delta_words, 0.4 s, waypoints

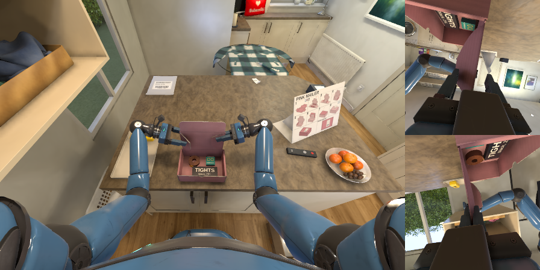R 80 585 446, -94 34 -4, 4 0 -100, 9. L -92 589 449, 94 34 -1, 1 -1 100, 62. Base. Head 0 52. Camera 1686, 0 78 62, 100 0 0

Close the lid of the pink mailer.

R left 1 down 1 tipaway 0 close 9 L right 11 up 2 near 1 tipaway 0 close 12 B500500500
